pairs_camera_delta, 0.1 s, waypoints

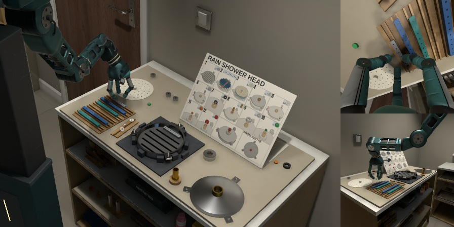R -218 -86 1891, -3 79 61, -97 -17 18, 28, tips 0 -23 152, 19 11 153, -19 11 153. Base. Camera 1171, 3 -79 -61

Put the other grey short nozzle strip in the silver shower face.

position x=-6 y=+20 z=+15 rotation rx=+0.0 ry=+0.1 rz=-0.2 grip=-1 index index_x=+0 index_y=+0 index_z=+0 middle middle_x=+0 middle_y=+0 middle_z=+0 | base forward=+0 left=+0 turn_left=+0.0
